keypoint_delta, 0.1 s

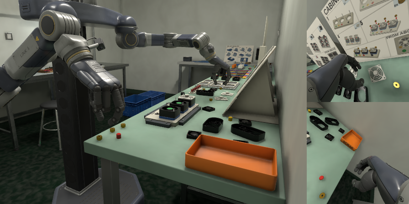R -111 168 484, 0 100 0, 88 0 -47, 23, tips 15 28 124, 24 66 126, 6 66 125, -10 40 66, -22 39 59. L 350 188 1099, -1 100 0, -100 -1 0, 30, tips 15 -24 124, 24 -69 125, 6 -69 125, -10 -40 66, -21 -39 60. Base. Camera 267, 0 26 97, 100 0 0

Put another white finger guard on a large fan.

R500500500496499502504500498t500500500i500500500m500500500r500500500l500500501 L536503537505501500496501501t500500500i500499500m500500500r500499500l500500500 B500500500
